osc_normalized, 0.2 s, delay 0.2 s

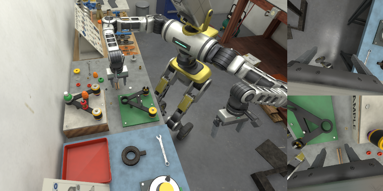R 438 -148 135, -4 -6 -100, 89 -46 -1, 59. L 303 434 208, 13 22 -97, 87 -50 0, 110. Base. Camera 793 411 836, -45 -44 -78, -73 68 3

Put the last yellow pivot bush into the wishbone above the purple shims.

[0.058, -0.288, -0.031, -0.030, 0.002, 0.181, -0.08, 0.000, 0.000, 0.000, 0.000, 0.000, 0.000, -1.00, 0.000, 0.000, 0.000]
